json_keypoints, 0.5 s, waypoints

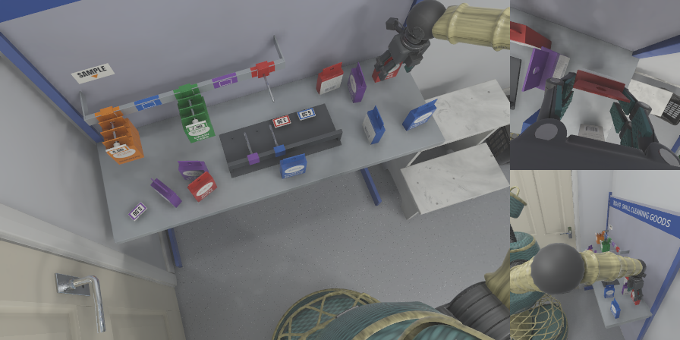R 716 -452 113, 14 -1 -99, -12 -99 0, 69. Camera 257 143 1115, 33 -10 -94, -43 -90 -5
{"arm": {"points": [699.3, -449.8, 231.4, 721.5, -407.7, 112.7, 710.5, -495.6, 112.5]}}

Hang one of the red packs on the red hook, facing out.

{"arm": {"points": [636.0, -367.5, 314.4, 658.4, -326.6, 195.7, 646.8, -412.6, 195.5]}}
